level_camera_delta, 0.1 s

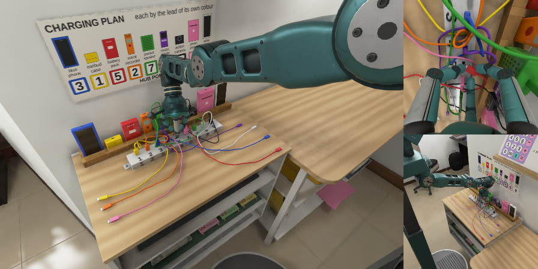R -90 538 625, -1 100 6, -19 -6 98, 24, tips 0 -20 153, 18 10 153, -18 10 153. Base. Camera 592, 1 67 74, 100 -1 0

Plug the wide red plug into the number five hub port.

R500506500500500500499t500499500i500500500m500500500 B500500500
